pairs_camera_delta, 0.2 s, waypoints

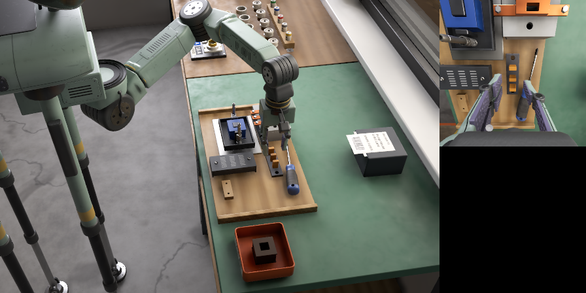R 150 -4 1353, 2 72 69, 99 -12 10, 42. Base. Camera 1012, -1 -72 -69

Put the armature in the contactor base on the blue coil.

position x=+0 y=+9 z=+9 rotation rx=-0.1 ry=-0.3 rz=+0.4
